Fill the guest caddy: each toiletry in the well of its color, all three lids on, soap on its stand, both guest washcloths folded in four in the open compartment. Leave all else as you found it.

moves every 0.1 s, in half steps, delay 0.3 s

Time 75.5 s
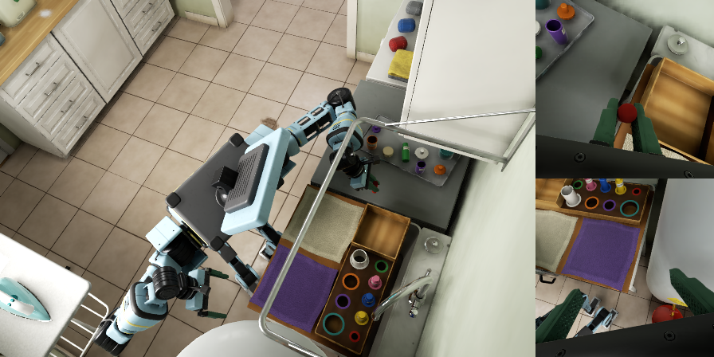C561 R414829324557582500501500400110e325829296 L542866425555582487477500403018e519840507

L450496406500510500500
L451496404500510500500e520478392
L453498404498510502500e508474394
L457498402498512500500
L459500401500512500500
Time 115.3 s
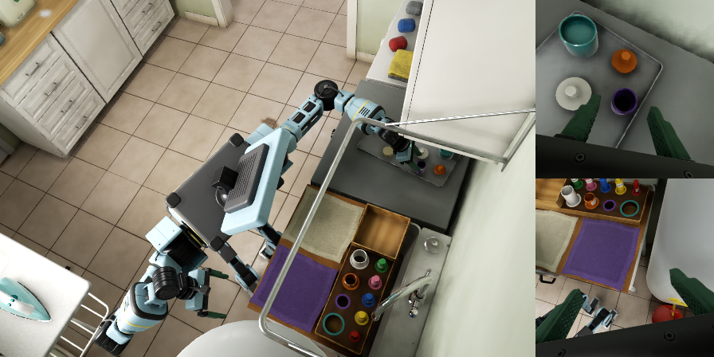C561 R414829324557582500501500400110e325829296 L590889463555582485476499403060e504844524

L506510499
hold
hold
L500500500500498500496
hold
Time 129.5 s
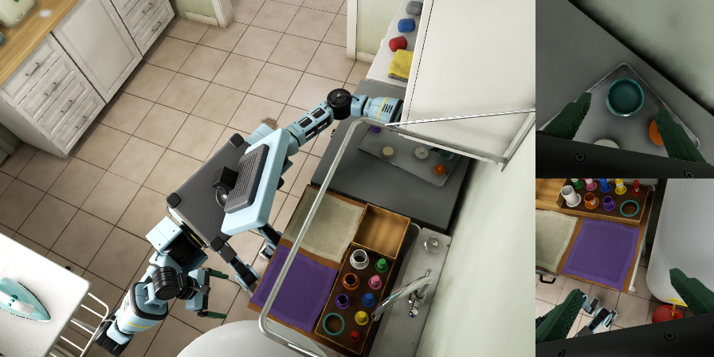C561 R414829324557582500501500400110e326829296 L616887480557582501502499400082e516845511

L518524500
L512518499
L506510501
hold
hold
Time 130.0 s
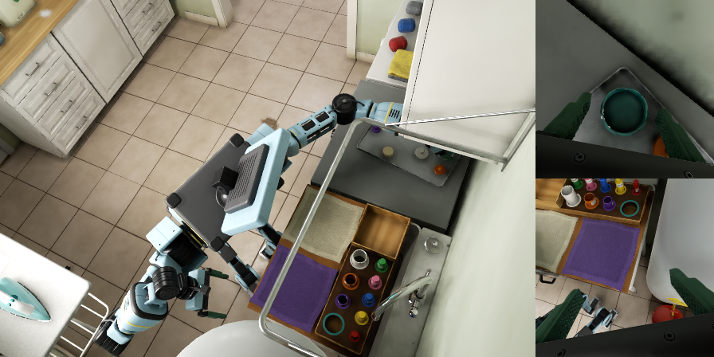C561 R414829324557582500501500400110e326829296 L623896479557582500502499400082e519846506

L500498500500500500495
hold
L500500500500500500495
hold
L500500500502500500495
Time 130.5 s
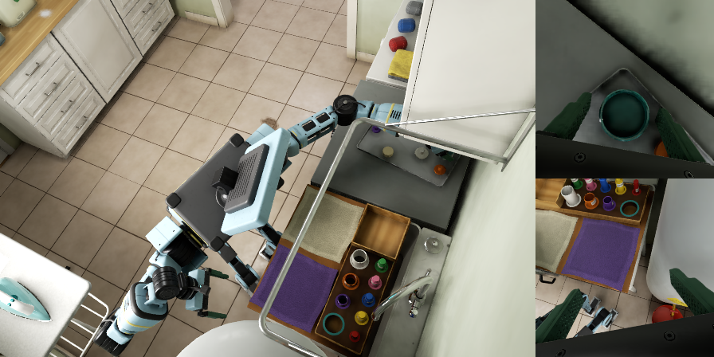C561 R414829324557582500501500400110e326829296 L624897479557582500502499400082e520847505

hold
L500500498500500500495
hold
L500500500500500500495
L500500500
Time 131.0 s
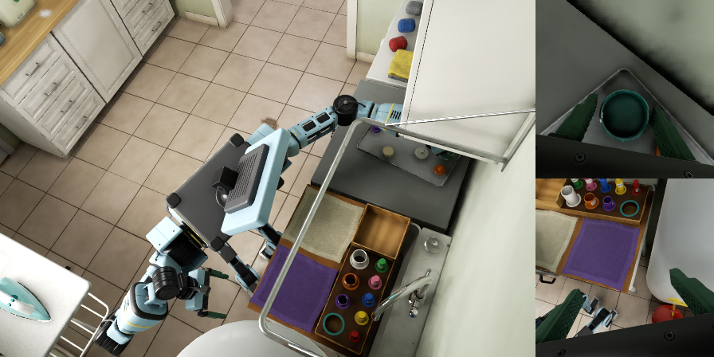C561 R414829324557582500501500400110e326829296 L624897480557582501502500400067e520847505

L500500500500500500495
hold
hold
hold
L500488500
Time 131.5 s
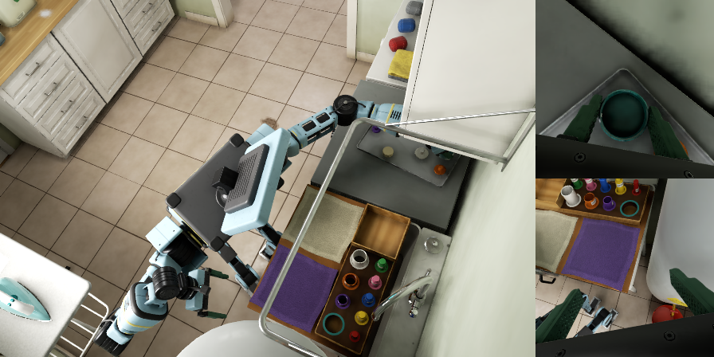C561 R414829324557582500501500400110e326829296 L624897479557582501502500400057e520847505

L500474500
L498454498
L493440495
L474436483500502500500
L453442467500506500500
L435456452500508500500
L422470443498508500500
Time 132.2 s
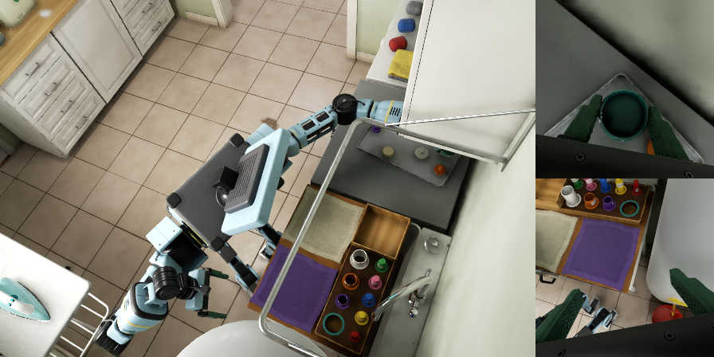C561 R414829324557582500501500400110e326829296 L623888479557582501502500400057e520845506

L416478438498508500500
L414480438500510500500
L417482434500510500500
L419484432500510502500
L419484430500510502500
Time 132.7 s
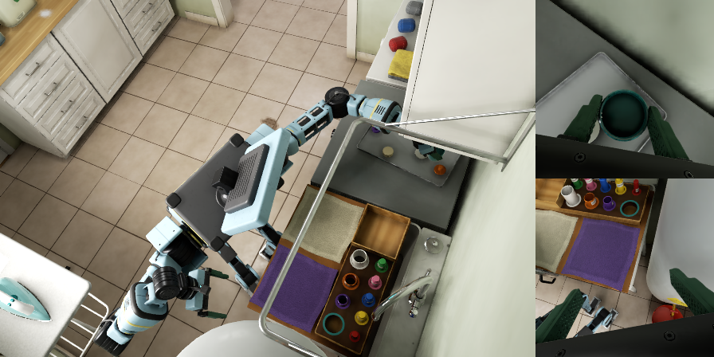C561 R414829324557582500501500400110e326829296 L605877466557582497495499400057e513844514

L420484428500508500500
L422486427500508500500
L424490425500510502500
L426490421498510502500
Re500500502 L428490421500508500500e528492465
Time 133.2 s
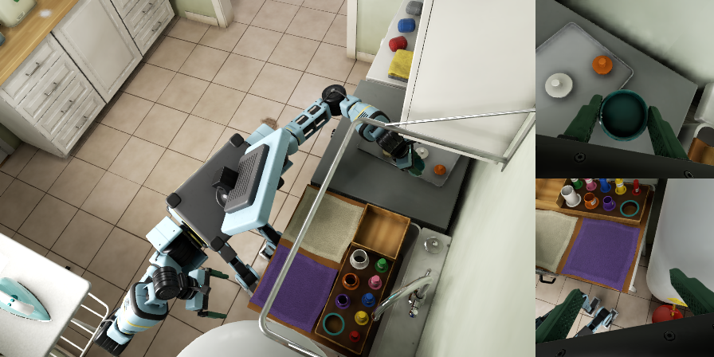C561 R414829324557582500501500400110e326829296 L583872448557582492487500401057e512843516

L429492419500508500500
L429490419500510500500
L429494419500510502500
L431492420500508502500
L431492420500508500500e537486426
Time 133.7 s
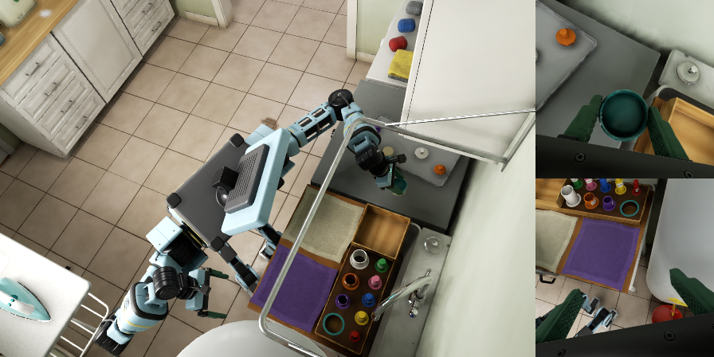C561 R414829324557582500501500400110e326829296 L563869427556582488479500402057e519842507

L431492420498508500500e531482421
L431492418498510500500e528482413
L435494416500510500500e527486406
L437494414500508500500e520486400
L440496413500508500500e514488397
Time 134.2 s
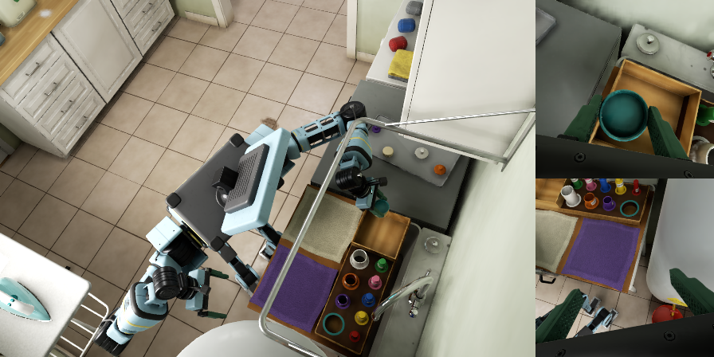C561 R414829324557582500501500400110e326829296 L544867405555582483471500404057e528839488

L441498413500510500500e504486396
L444498411500510500500e498488397
L446498407500508500500e489474402
L448500408500508500500e481466405
L450498406498510500500e476478409
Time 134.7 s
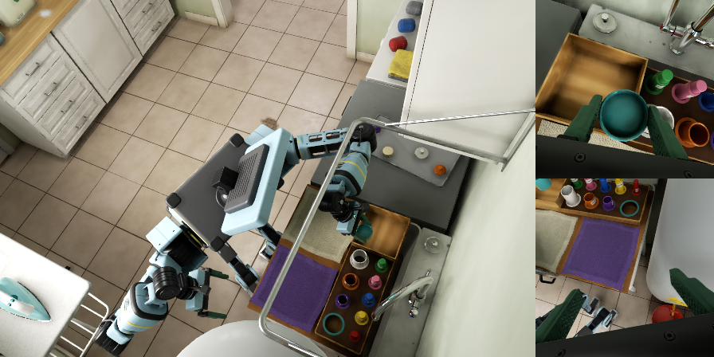C561 R414829324557582500501500400110e326829296 L527867381553582479463500407057e533835460

L452500406498510502500e472490410
L454504406500510500500e468496412
L456506406500510500500e463498415
L457508404500508500500e457504415
L459510405498506500500e453506418
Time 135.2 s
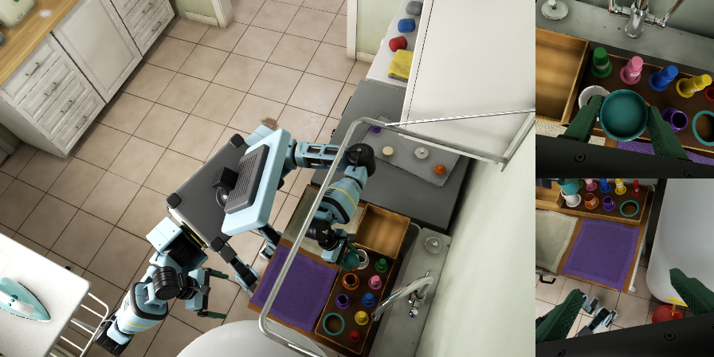C561 R414829324557582500501500400110e326829296 L514866355551582475456500410057e527829434

L461518405498504500500e448506424
L463520405
L466528412500504500500
L473536422
L484546446
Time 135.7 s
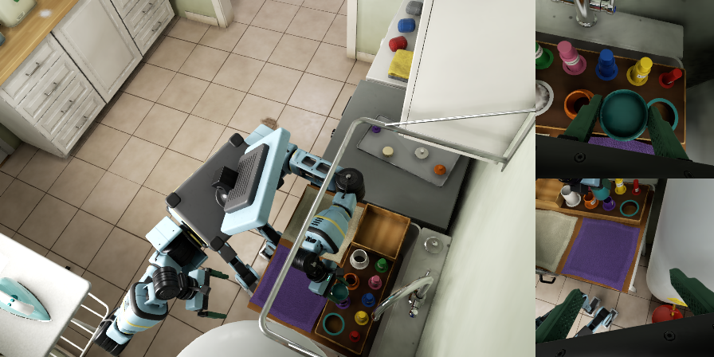C561 R414829324557582500501500400110e326829296 L503869332549582472450500413057e515830410

L491548469
L500540486
L500530496
L500516500
hold
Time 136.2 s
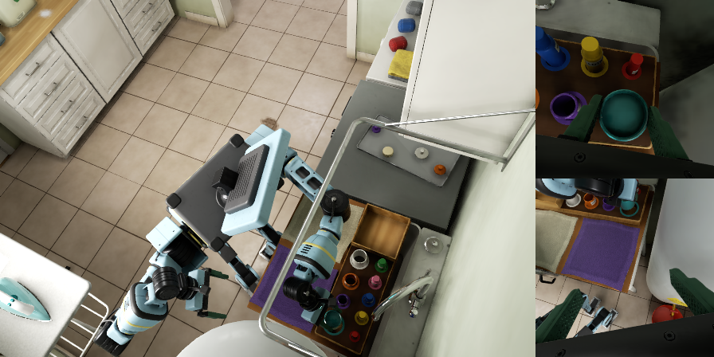C561 R414829324557582500501500400110e326829296 L496880311549582471449500414057e503837396

hold
L500500500
L500502498
L500506498
L500506500502500500500
L500508502
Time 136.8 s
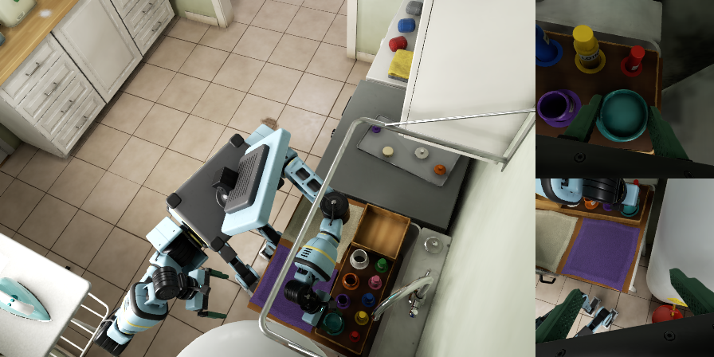C561 R414829324557582500501500400110e326829296 L496885310549582471449500414057e503839396

L500510500
L500514500
L500514500
L500514500
L500512500
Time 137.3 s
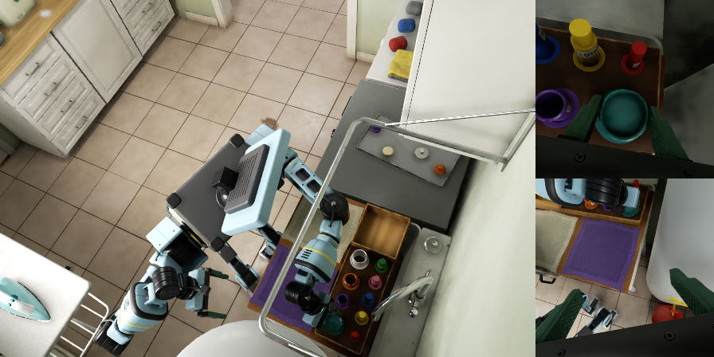C561 R414829324557582500501500400110e326829296 L496887310548583472449501414057e503841395

L500510502
L500508502
hold
hold
hold
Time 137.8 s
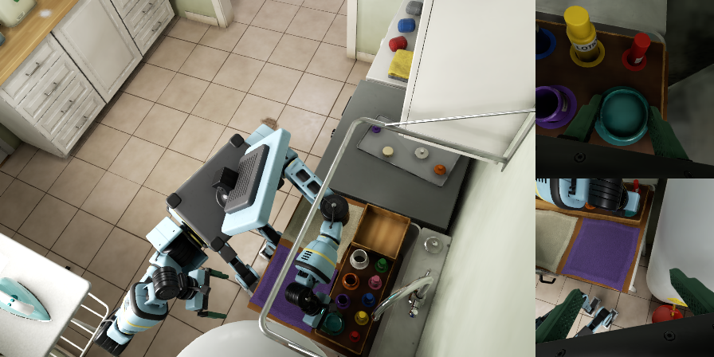C561 R414829324557582500501500400110e326829296 L496891310548583472449501414057e503843395

L500500500500500500512
hold
hold
hold
L498494500
L496486502
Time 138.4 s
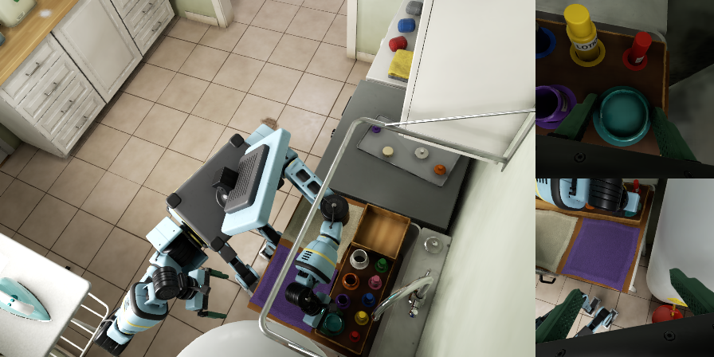C561 R414829324557582500501500400110e326829296 L496891310549583472449501414069e503843395

L489476505
L485466510
L485458510
L485456510
L485464508
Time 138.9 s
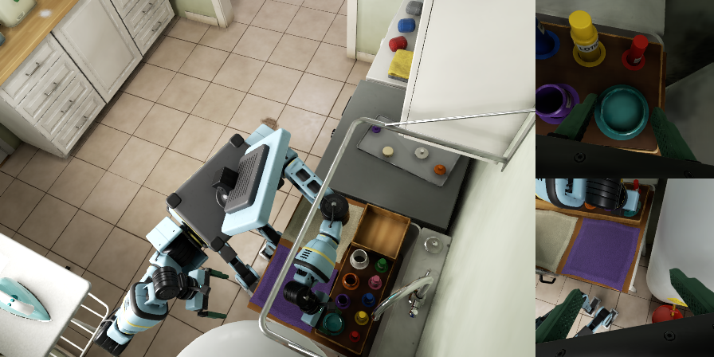C561 R414829324557582500501500400110e326829296 L494887311548583472449501414069e503842395

L489474507
L494484503
hold
hold
L500500500
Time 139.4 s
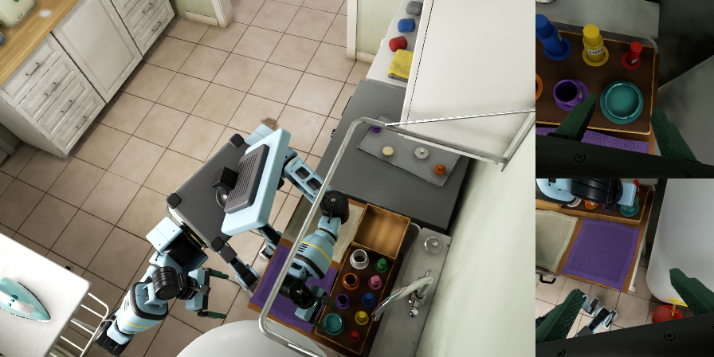C561 R414829324557582500501500400110e326829296 L490878314549583472449501414069e503837396

hold
L501498506500500502500
L506494517
L514490532500498502497e526492523
L519484546502498504497e536484536
L525480563503498506500
L531476578503498506500
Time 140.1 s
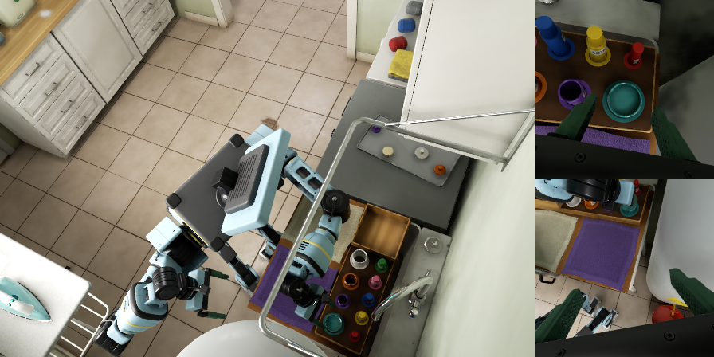C561 R414829324557582500501500400110e326829296 L491877315548583472449500414069e504836397

L534474588503498506497
L536472593503496508500e554484577
L539476597505496509500e551480584
L539480599505496507500e544478590
L539484599505496507496e539478595
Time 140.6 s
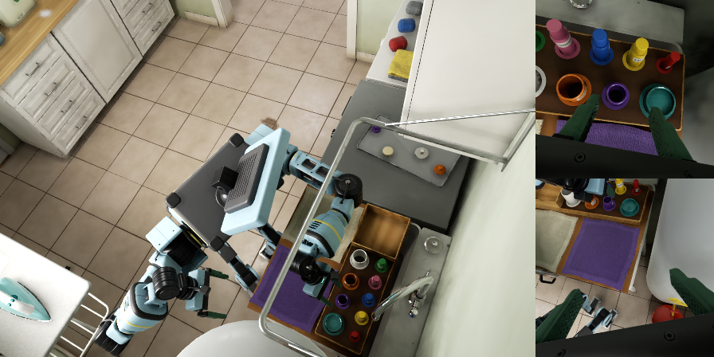C561 R414829324557582501501500400110e325829296 L498871334544586474450499413063e517834411

L537490599505498509500e535494597
L537492599505498509500e531504600
L539496601505496509500e524506603
L539498601505496509496
L537500599505496509500
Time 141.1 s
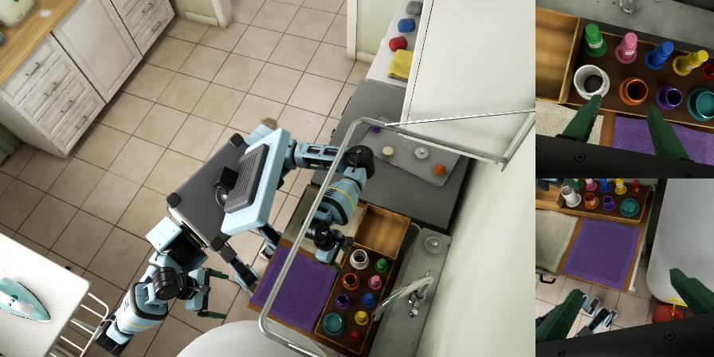C561 R414829324557582501501500400110e325829296 L508866360539590478453499412059e528829436

L539504601505496509500
L539504601505496509500
L539502601503498506496
L537502599503498506500
L537504599505496509500
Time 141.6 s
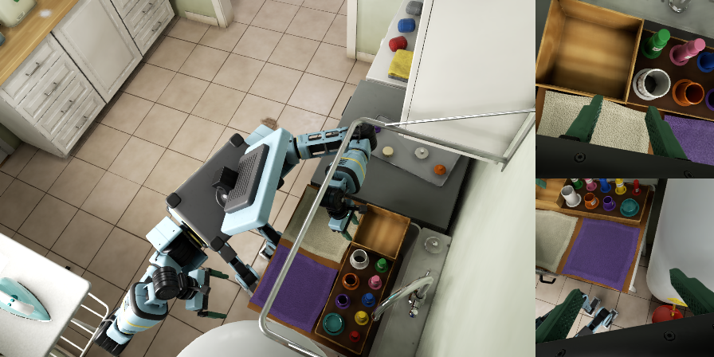C561 R414829324557582501501500400110e326829296 L518866388532593482455498410055e532833466

L537504599505496509500
L539504601505496507496
L539502601505496507500
L537504601505498509500
L537506599503498508500
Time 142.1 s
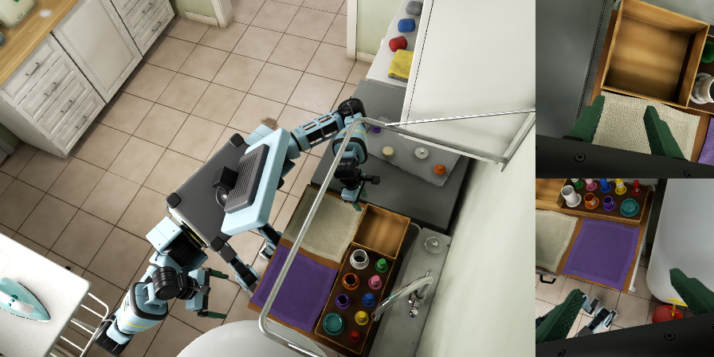C561 R414829324557582501501500400110e326829296 L528866416525596486458498409051e525838496

L535506601503496506497
L533510602505496507500
L533514602505496507500e446516552
L531516600505498507500e451518543
L529520600505498509500e451518539
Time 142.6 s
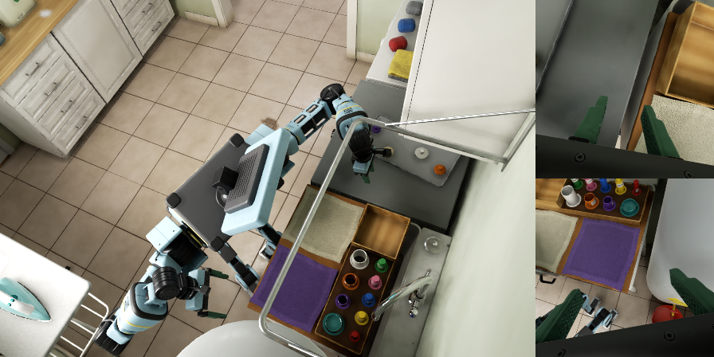C561 R414829324557582501501500400110e326829296 L538868443519598489461498408044e509842518

L527524600503496508500
L525528601505496507500
L523530601505496507500
L521532599505498507500
L521534599505498507500e466506518
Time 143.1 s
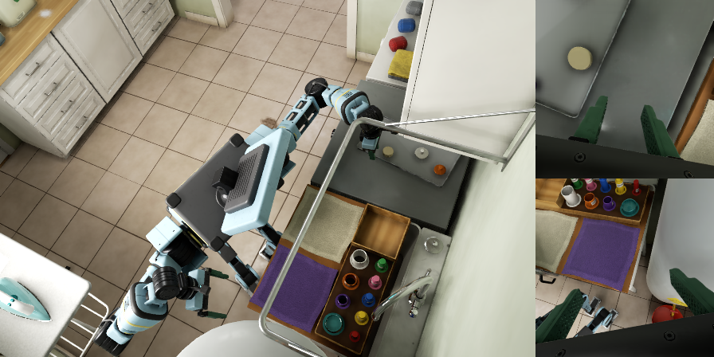C561 R414829324557582500501500400110e326829296 L546873471511599493463498407044e495846531

L521534597503496506500e477508511
L520532593503496506500
L517530582503498506500
L512526570503498506500
L510518553504498504500
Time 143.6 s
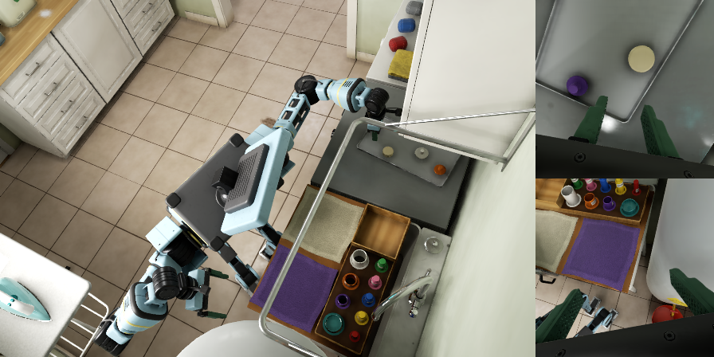C561 R414829324557582500501500400110e325829296 L552882498504600497466498406044e484847536

L508512537
L505508523502500500500
hold
hold
hold
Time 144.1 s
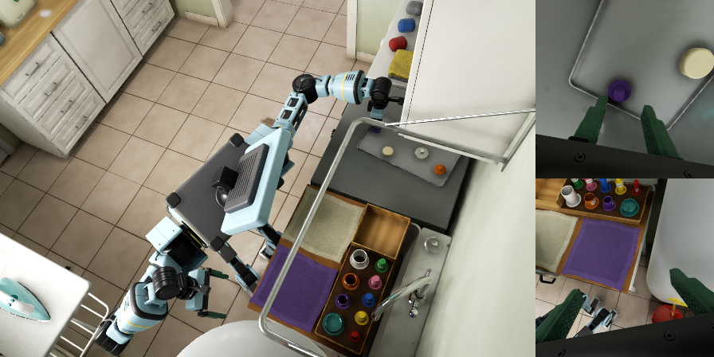C561 R414829324557582500501500400110e325829296 L555887515500600499467499405044e482846537

hold
L500512500
L500528500e496508502
L498542500e492510503
L498546500e492508503
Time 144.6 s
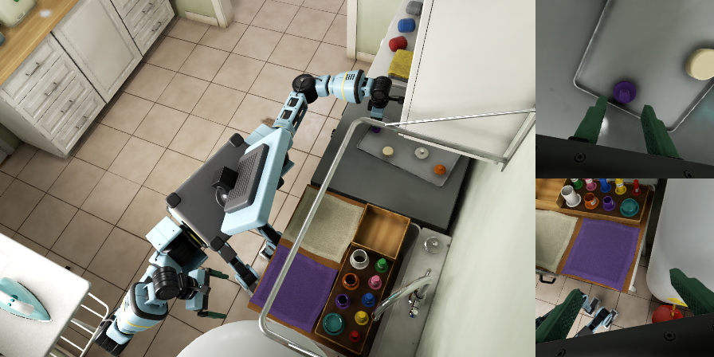C561 R414829324557582500501500400110e325829296 L556888517500600499467499405044e482846537

L500540500e496506502
L500530500
L500516500
hold
hold
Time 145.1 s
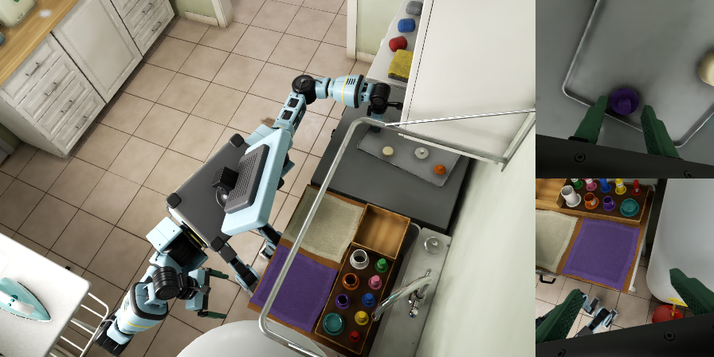C561 R414829324557582500501500400110e326829296 L555898517499600499468499405044e481848537

L500500500500500500493
hold
L500500500500500500493
hold
L500500500500500500493
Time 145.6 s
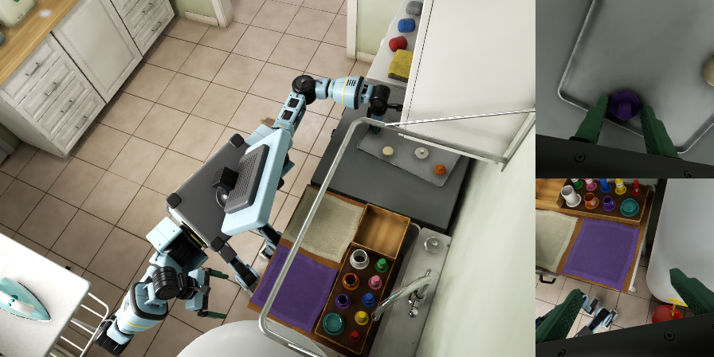C561 R414829324557582500501500400110e326829296 L555900517499600499468499405036e481848537

hold
L500500500500500500493
hold
L500500500500500500494
hold
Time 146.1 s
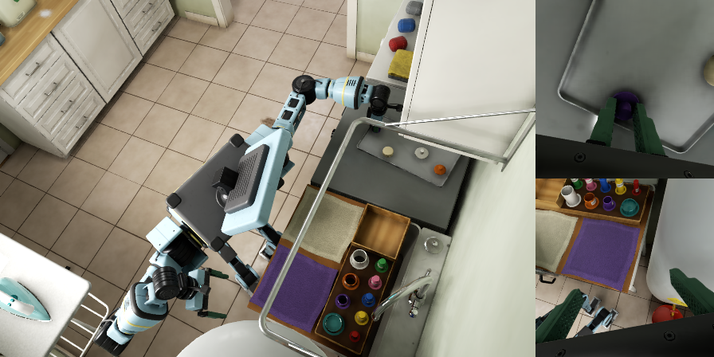C561 R414829324557582500501500400110e326829296 L555900517499600499468499405022e481848537

L500500500500500500494
L500500500500500500504
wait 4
L500488500
L500472498
L498456496
L497446488
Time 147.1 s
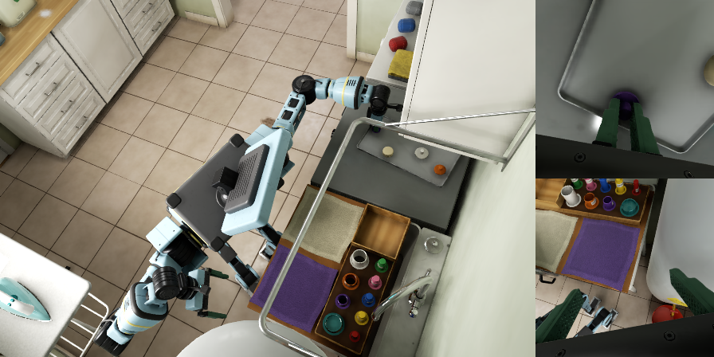C561 R414829324557582500501500400110e326829296 L555900517499600499468499405015e481848537

L494444463
L491446437500502500500
L489454416500506500500e528484487
L487464406500506500500
L483470401500504500500
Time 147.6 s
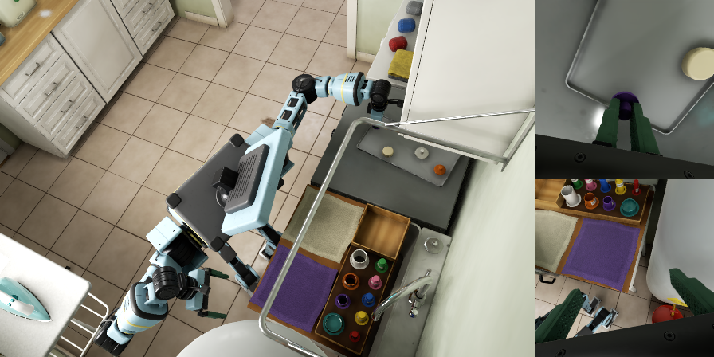C561 R414829324557582500501500400110e326829296 L555890515500600499468499405015e482846537

L481474401498504500500
L477478401498504502500
L475482401500504502500
L473486400500506500500
L471488400498506500500
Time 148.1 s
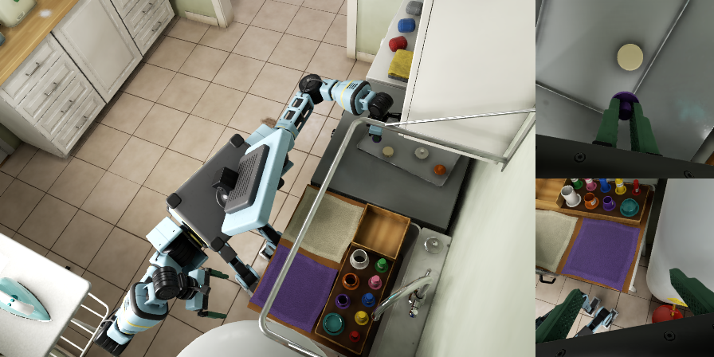C561 R414829324557582500501500400110e326829296 L551878488500600500463500407015e491843533

L469488402498504500500
L469490402500504500500
L469492400500504502500
L467492400500504502500
Re502500500 L467492402500506500500e554490434
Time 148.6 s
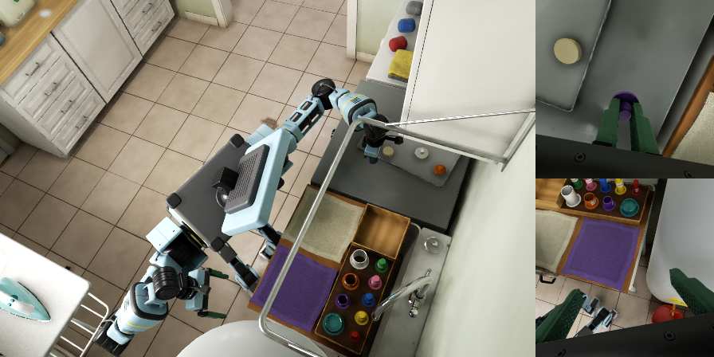C561 R414829324557582500501500400110e326829296 L544875463500600500459500409015e504843523

L469492402498506500500
L469490402498504500500
L467494402500504502500
L467492402500504500500
L467494402498504500500e535484407
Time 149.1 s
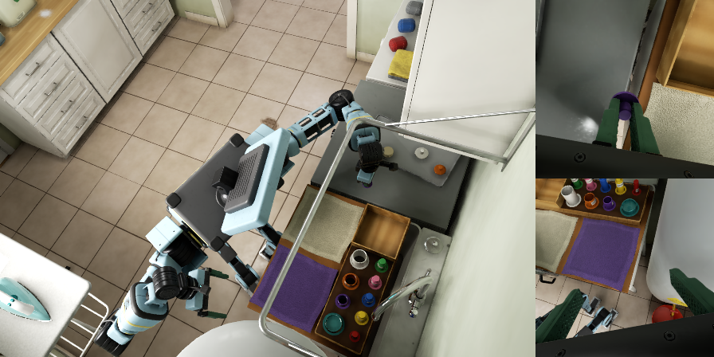C561 R414829324557582500501500400110e326829295 L534872434500600500455500411015e520841505

L469494402498504500500
L469494402498504500500
L467498400500504500500
L469498402500504500500
L469498402500504500500e501480403
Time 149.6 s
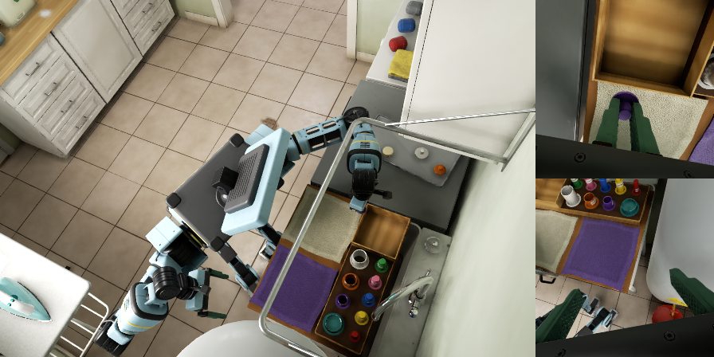C561 R414829324557582500501500400110e326829295 L526870407500600500452500412015e531838480

L469500402498504500500e495478407
L469500402498504500500e487486402
L469502402500504500500e483492403
L469502400500504500500e475490405
L469504402498506500500
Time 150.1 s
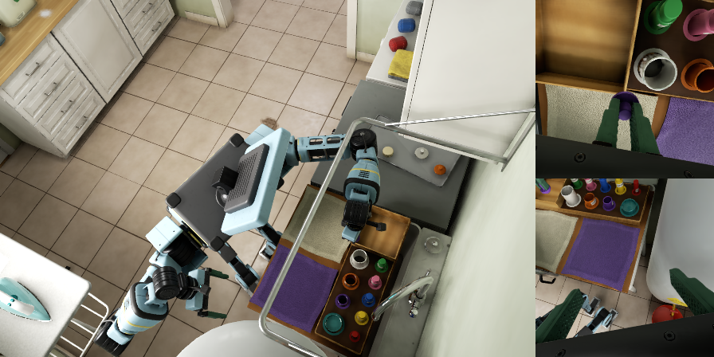C561 R414829324557582500501500400110e326829295 L517870379499600500449500414015e532834452

L471506402
L473508402498504498500
L475512405
L478518413500500500500
L483528434
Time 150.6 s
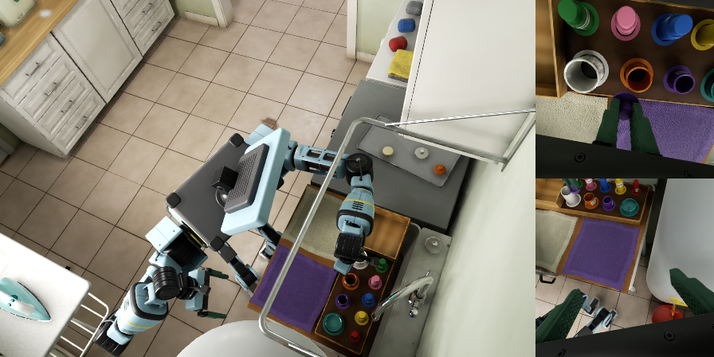C561 R414829324557582500501500400110e326829295 L509871352499600501445500416015e525832425

L491534457
L499534478e489512487
L501528492e498506498
L500514498
L500504500
